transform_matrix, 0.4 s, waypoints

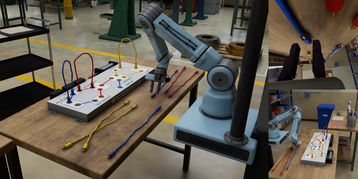R 422 -116 31, -5 51 -86, -100 -8 1, 26. Base. Camera -180 1164 685, 46 -79 -42, -86 -50 1
matrix: 0.069 -0.996 -0.049 0.422 -0.854 -0.084 0.514 -0.116 -0.516 0.006 -0.856 0.031; gripper: 0.026
base: 0.000 0.000 0.000

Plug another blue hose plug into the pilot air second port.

matrix: 0.068 -0.997 -0.046 0.421 -0.843 -0.082 0.532 -0.112 -0.534 0.002 -0.845 0.016
